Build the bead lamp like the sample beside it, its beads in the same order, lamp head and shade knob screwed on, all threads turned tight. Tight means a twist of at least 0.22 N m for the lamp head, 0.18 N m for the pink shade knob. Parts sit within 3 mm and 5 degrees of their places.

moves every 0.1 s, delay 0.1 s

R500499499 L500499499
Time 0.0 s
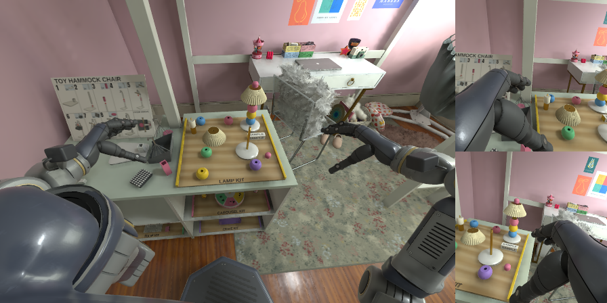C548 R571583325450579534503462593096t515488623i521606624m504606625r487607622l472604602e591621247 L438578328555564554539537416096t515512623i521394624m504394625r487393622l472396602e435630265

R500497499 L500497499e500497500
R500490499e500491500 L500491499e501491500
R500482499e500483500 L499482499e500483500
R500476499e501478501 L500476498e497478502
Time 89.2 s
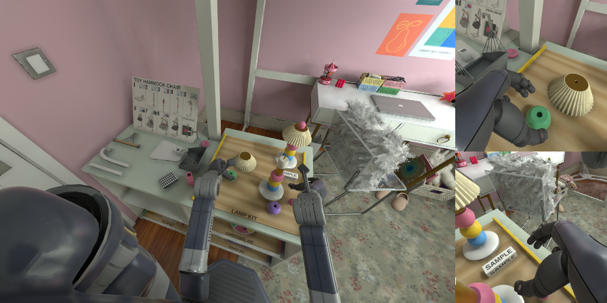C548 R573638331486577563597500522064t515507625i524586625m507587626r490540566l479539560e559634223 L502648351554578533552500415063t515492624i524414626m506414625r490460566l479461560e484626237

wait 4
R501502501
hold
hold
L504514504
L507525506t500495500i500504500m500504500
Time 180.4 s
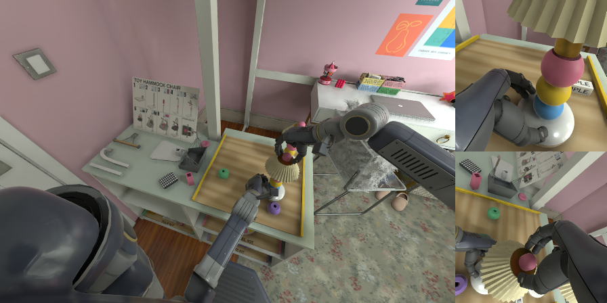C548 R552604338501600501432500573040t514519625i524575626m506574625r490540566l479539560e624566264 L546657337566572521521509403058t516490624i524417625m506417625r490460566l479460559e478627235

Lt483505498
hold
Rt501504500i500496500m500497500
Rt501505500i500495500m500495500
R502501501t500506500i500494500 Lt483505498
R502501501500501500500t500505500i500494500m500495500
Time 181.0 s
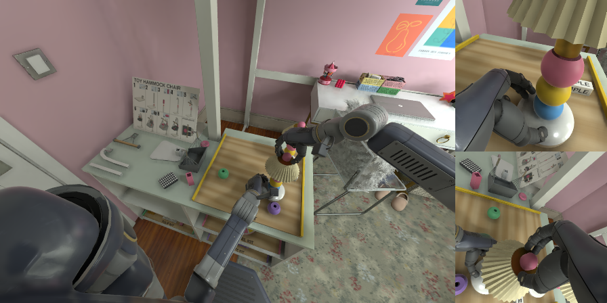C548 R552605338501600501432500573035t515522625i524572626m506572625r490540566l479539560e624566264 L546657337566572521521509403058t516490624i524417625m506417625r490460566l479460559e479627235

Rt500505500i500494500m500495500 Lt482505498
Rt500505500i500494500
Rt500505500i500494500m500495500
Rt500502500i499498500m500499500
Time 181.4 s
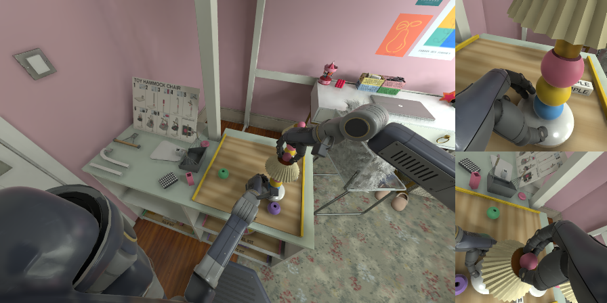C548 R552604338501600501433500574024t515527625i524565626m506567625r490540566l479539560e625566264 L546657337566572521521509403058t516490624i524417625m506417625r490460566l479460559e479627235

R502502502499501501500t501514496i498494498m500494498r500500499l500500499
R502502502499507501500t503527489i497488495m499488494r500500497l500500497
R502502502500513500500t504537483i497482493m499483492l501500497 Lt482505497m499500500
R502502502500517500500t505535484r500500497
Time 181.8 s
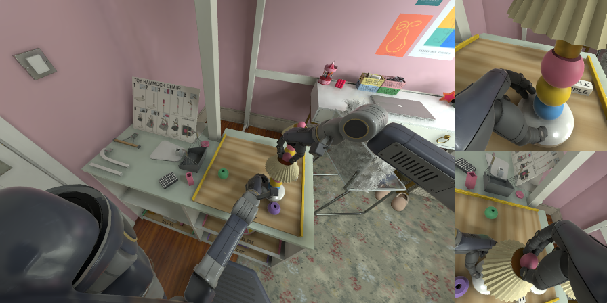C548 R552605338500600500438500579020t514530624i523563625m506566625r490540564l478539558e625565264 L546657337566572521521509403058t516490625i524417625m506417625r490460566l479460559e479627235

R503501503500518500500t505535484i498482493m499482492r500500497l501501498e499483504 Lt481505497
R503501503500512500500m499481492l501500498
Rt507535485i497484494r500500497l500500498 Lm500501501
Rt508535484r500500497l500500498
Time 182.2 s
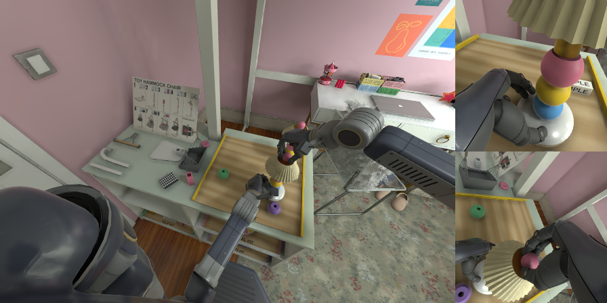C548 R552605338500600500455500589018t512531624i525561625m506566625r490540561l479540555e625561264 L546657337566572521521509403058t516489624i524417625m506416625r490460566l479460559e479627235

hold
R503501503500501500500r500501497l500501498
R503501503500507500500 Lt482506497m499501500
R503501503500513500500
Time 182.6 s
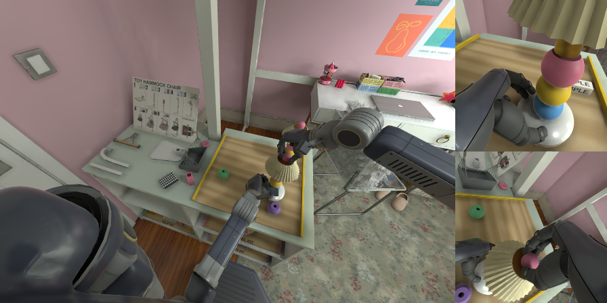C548 R552605338500600500455500590018t512531624i524561625m506566625r490540558l479540553e625561264 L546657337566572521522509403058t516489624i524417625m506416625r490460566l479460559e479627235

R503501503500511500500t509535484r499501499l500501499 Lt482506498
Lt482505498m499502500
Rt512535484m499480491r500501499l500501499
hold
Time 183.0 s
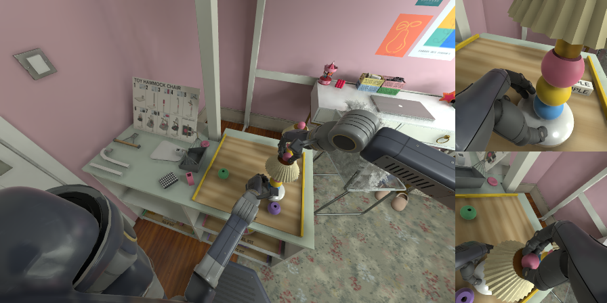C548 R552605338500600500467500595018t511531624i524560625m506567625r490541557l478541552e625560265 L546657337566572521522508403058t516489624i524417625m506416625r490460566l479460559e479627235

R504501503500502499500
R504501503500508499500t512535484r500501499 Lt483505497
R504501504500513500500e493487511
R505501504500510500500 Lt483505498
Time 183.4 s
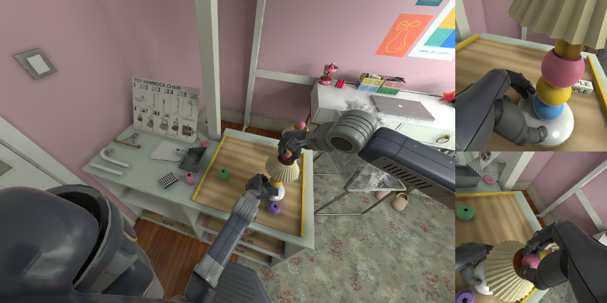C548 R551605337500600500472500596017t514531624i524560625m505567625r490542556l478542551e624559266 L546657337566572521521508403058t516489624i524417625m506416625r490460566l479460559e479627235

Rt498527487i498487495m500478490
Rt494517492i498487495m500486494 L501514500t484503498m498502501
Ri498485494
Rt495516492i497484494m500491496
